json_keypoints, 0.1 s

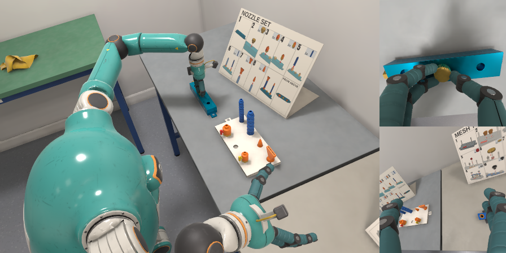R 387 -319 329, 83 25 -50, 2 -91 -42, 126, tips 0 -75 146, 12 74 147, -12 74 147. L 469 397 51, 0 0 -100, -17 -99 -1, 16, tips 0 18 145, 12 -16 146, -12 -13 146. Base. Camera 175 -558 885, 15 68 -72, 92 -36 -14
{"right": {"points": [287.2, -349.2, 388.9, 385.5, -253.1, 360.2, 388.5, -385.6, 298.7], "thumb": [0.0, -74.9, 145.6], "index": [11.5, 73.6, 146.7], "middle": [-11.5, 73.6, 146.7]}, "left": {"points": [468.4, 396.1, 171.3, 465.8, 379.2, 51.2, 471.8, 414.2, 51.4], "thumb": [0.0, 18.5, 144.6], "index": [11.5, -15.9, 146.0], "middle": [-11.5, -12.5, 146.0]}, "base": [0.0, 0.0, 0.000]}

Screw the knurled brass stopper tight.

{"right": {"points": [287.7, -349.4, 388.6, 386.0, -253.3, 359.7, 389.0, -385.8, 298.2]}, "left": {"points": [469.5, 396.8, 172.3, 464.2, 388.1, 52.3, 476.4, 404.8, 52.3], "thumb": [0.0, -10.2, 129.7], "index": [11.5, 8.9, 134.2], "middle": [-11.5, 10.1, 135.1]}, "base": [-0.2, 0.1, 0.000]}
